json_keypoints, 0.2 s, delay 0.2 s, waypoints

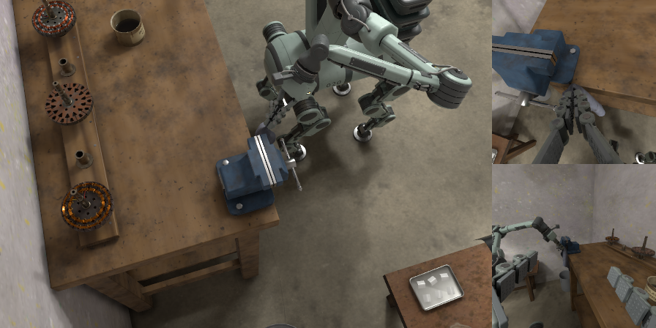R 370 -100 1141, 28 96 -7, 93 -29 -23, 116. L 424 433 971, 56 25 -79, 40 -91 0, 2. Camera 653 1028 2126, -10 -39 -91, -96 29 -2
{"right": {"points": [336.3, -215.3, 1149.2, 307.0, -80.7, 1156.6, 433.2, -120.2, 1124.9]}, "left": {"points": [356.5, 403.6, 1065.6, 428.3, 422.9, 970.8, 419.4, 443.1, 970.7]}}

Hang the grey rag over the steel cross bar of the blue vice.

{"right": {"points": [336.2, -215.3, 1149.1, 306.9, -80.8, 1156.6, 433.1, -120.2, 1124.9]}, "left": {"points": [344.8, 457.1, 1060.1, 422.9, 477.3, 970.7, 415.6, 495.9, 970.8]}}
